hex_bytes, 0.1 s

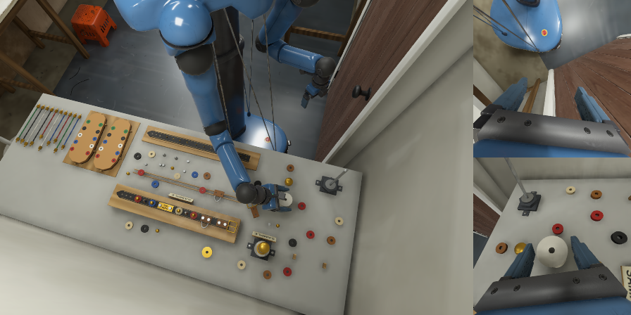R 156 1081 216, 72 69 3, 4 0 -100, 72. L 309 1078 689, 0 100 0, 80 0 59, 94. Base. Camera 1953, -4 94 35, 100 4 0

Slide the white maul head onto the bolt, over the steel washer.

800800800800800800837800800800800800800000800800800
